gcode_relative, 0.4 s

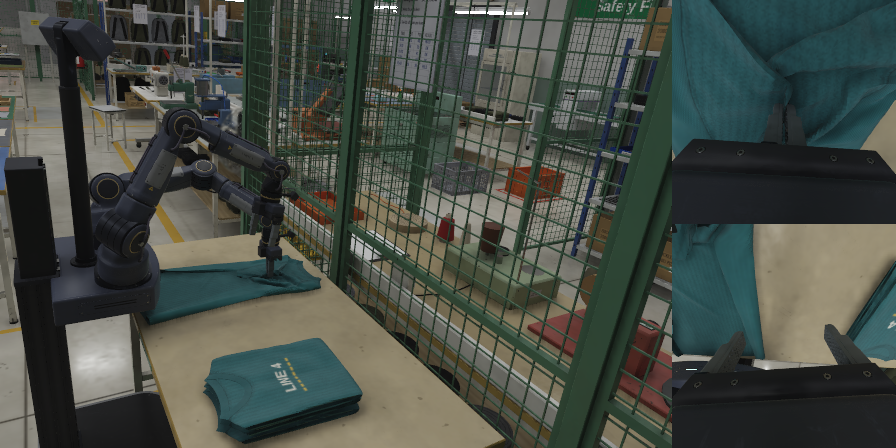R 471 -207 273, -20 -4 -98, 21 -98 0, 99. L 587 -6 31, 0 0 -100, 2 -100 0, 3. Base. Camera -93 -1622 904, 47 81 -35, 87 -48 8

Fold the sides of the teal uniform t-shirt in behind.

T2 G91 G1 X0.4 Y-6.1 Z-0.2 A0.0 B0.1 C-0.5 S3.0
